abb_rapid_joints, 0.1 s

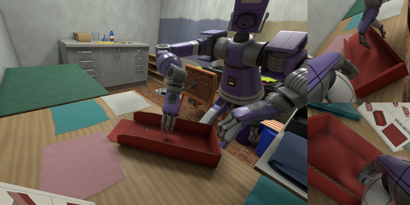R joints 110 24 -95 93 59 -52 38, 557 39 36, -2 -3 -100, 76 65 -3, 61, tips 15 10 124, 21 86 125, 4 86 125, -13 86 122. L joints 85 74 -52 112 89 -61 -11, 486 266 117, -2 1 -100, -72 70 2, 85, tips 15 3 124, 21 -97 125, 4 -97 125, -13 -97 122. Torso joints 373. Base. Camera 936 391 406, -54 -70 -46, -81 58 8
T_ROB_R: MoveAbsJ [110.4,24.0,-94.6,93.1,59.0,-52.4,37.7], vmax, fine, tool0;
T_ROB_R: g_MoveTo 60.9;
T_ROB_R: Set_thumb [15.4,10.2,124.1];
T_ROB_R: Set_index [20.8,86.2,125.4];
T_ROB_R: Set_middle [4.1,86.1,125.3];
T_ROB_R: Set_ring [-12.6,85.7,121.5];
T_ROB_L: MoveAbsJ [84.7,74.3,-52.1,112.4,89.4,-61.0,-10.7], vmax, fine, tool0;
T_ROB_L: g_MoveTo 84.8;
T_ROB_L: Set_thumb [14.6,3.0,124.4];
T_ROB_L: Set_index [20.6,-96.9,125.4];
T_ROB_L: Set_middle [3.9,-96.8,125.3];
T_ROB_L: Set_ring [-12.9,-97.0,121.6];
Set_torso [372.5];
Set_base [0.0,0.0,0.0];

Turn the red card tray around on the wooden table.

T_ROB_R: MoveAbsJ [110.3,25.2,-94.4,94.8,58.3,-52.4,38.4], vmax, fine, tool0;
T_ROB_R: g_MoveTo 52.6;
T_ROB_R: Set_thumb [15.4,14.0,124.1];
T_ROB_R: Set_index [20.8,81.3,125.4];
T_ROB_R: Set_middle [4.1,81.1,125.3];
T_ROB_R: Set_ring [-12.6,80.7,121.6];
T_ROB_L: MoveAbsJ [86.3,73.1,-51.3,107.9,89.6,-63.4,-11.5], vmax, fine, tool0;
T_ROB_L: g_MoveTo 84.7;
T_ROB_L: Set_thumb [14.7,2.2,124.4];
T_ROB_L: Set_index [20.7,-97.7,125.3];
T_ROB_L: Set_middle [3.9,-96.6,125.3];
T_ROB_L: Set_ring [-12.8,-96.5,121.6];
